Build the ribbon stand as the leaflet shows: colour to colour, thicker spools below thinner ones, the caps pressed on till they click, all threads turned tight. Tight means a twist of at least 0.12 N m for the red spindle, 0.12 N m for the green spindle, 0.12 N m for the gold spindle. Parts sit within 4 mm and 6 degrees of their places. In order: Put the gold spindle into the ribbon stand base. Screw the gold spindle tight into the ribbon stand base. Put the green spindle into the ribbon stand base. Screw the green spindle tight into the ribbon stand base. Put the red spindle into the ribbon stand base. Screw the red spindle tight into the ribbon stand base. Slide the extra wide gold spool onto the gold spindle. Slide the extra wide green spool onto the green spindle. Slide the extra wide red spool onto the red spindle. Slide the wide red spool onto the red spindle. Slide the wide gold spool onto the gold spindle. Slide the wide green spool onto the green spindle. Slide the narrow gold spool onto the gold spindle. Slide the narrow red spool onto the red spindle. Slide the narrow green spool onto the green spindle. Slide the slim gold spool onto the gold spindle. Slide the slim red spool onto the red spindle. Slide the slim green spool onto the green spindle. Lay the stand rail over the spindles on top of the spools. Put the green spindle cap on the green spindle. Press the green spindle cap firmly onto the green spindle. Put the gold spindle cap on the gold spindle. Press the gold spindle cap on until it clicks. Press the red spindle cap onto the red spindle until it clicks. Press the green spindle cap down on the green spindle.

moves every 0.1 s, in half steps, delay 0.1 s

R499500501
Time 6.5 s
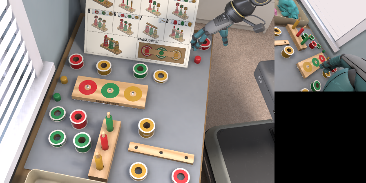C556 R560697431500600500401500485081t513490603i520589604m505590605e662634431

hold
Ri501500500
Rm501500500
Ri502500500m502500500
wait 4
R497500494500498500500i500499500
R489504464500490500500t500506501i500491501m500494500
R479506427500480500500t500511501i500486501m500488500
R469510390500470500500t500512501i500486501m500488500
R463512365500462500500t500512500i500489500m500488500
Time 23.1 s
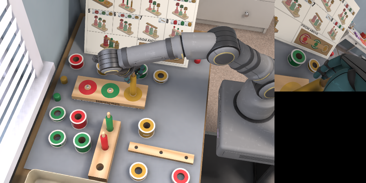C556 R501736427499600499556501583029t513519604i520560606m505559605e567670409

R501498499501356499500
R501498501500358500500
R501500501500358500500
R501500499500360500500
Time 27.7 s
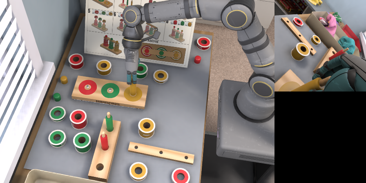C556 R501736427500600501465501406015t512524604i520552605m505551605e579664434

R501498501500640500500
R501498501500636500500
R501498501500624500500
R501500501500610500500
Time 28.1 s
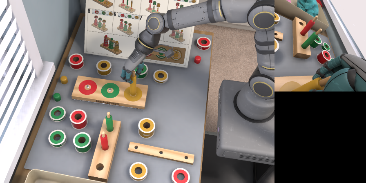C556 R501736427501600500410501457015t512525604i520553605m505552605e592656423

R500500500501598501500
R500498500501590501500
R500498497501582501500
R499498499500578503500
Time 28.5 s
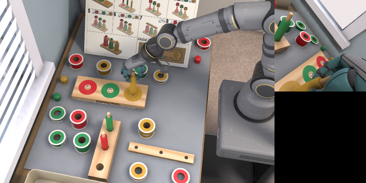C556 R501736427501600500401501510015t513526604i520554606m505552605e597654418

R499500499501582501500
R499498499501590501500
R497498500503600500500t501511497i499492498m500492497
R497498500503614500500
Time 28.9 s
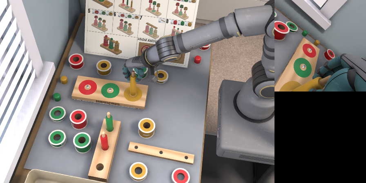C556 R502736427501600498414501550015t513526604i520554606m505553605e596654416

R496498501503626500500
R497498500504636499500
R499498501504638499500t502513496i499494498m500493497
R500498500504640499500
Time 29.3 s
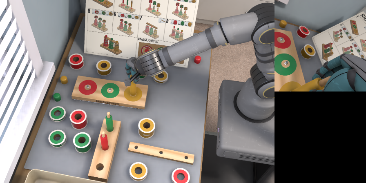C556 R501736427500600498477502597015t512525604i520552605m505552605e582659412

R500498500504638499500
R499498499501638499500
R499498499501636499500
R497498500501624499500
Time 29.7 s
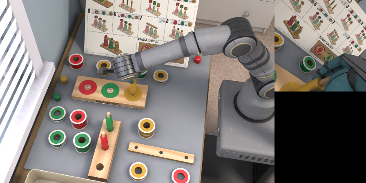C556 R501736427499600500553501585015t512525604i520552605m506552605e566670410

R499498501500604497500
R499498501500568497500
hold
hold
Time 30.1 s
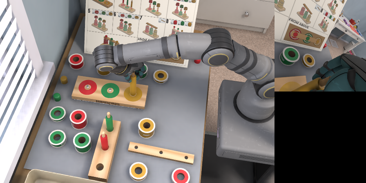C556 R501736427499600500585500553015t512525604i520552605m506552605e559678411

Rt504513496
hold
hold
Rt502506499i499497499m500497499
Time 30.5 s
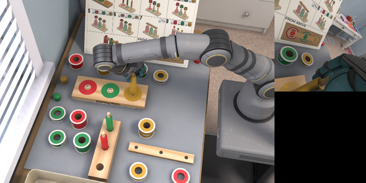C556 R501736427500600500586500550015t512525604i520553605m506552605e558679411

R499498501t499500500i499500500m500501500
Rt499499500i500501500
R499496501t500498500i500502500m500502500
R500496500500480500500t500498500i500502500m500502500
R500496500500450500500t500497500i500503500m500503500
R500498500500414500500t500495500i500506500m500507500
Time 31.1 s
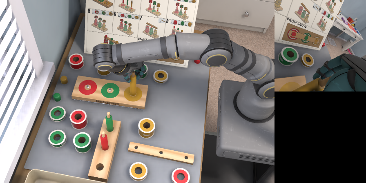C556 R501736427500600500581500558021t512522605i520556606m506556606e559677411

R500498500500388500500t501496500m500505500
R501498501500372500500
R501498501500364500500
R501498499500362500500
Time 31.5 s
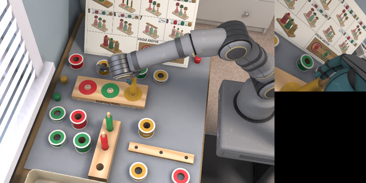C556 R501736427500600500527501596030t512518605i520561606m506561606e571666409

R501498499500362500500
R501498499500362500500
R501500501500362500500
R501500501500370500500
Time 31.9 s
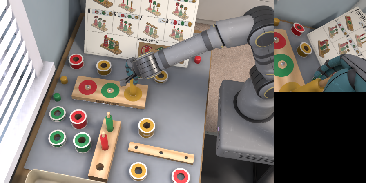C556 R501736427501600499450501586030t512518605i520561606m506561606e588657413

R501498501499382501500
R500498500499394501500
R499498501499406501500
R498498504499414501500
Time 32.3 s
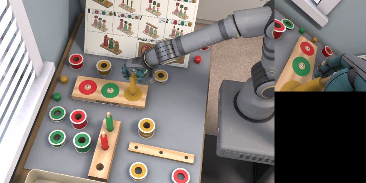C556 R502736426502600500408502538030t512518605i520561606m506561606e596654416

R497498506499420501500
R497498506499420501500
R496498504499414501500
R496496501497406503500
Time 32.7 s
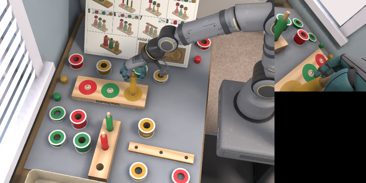C556 R502736427502600500400502493030t512518605i520561606m506561606e596654419

R494496500497394503500
R494496500497380503500
R497498500497368503500
R499498501497362503500
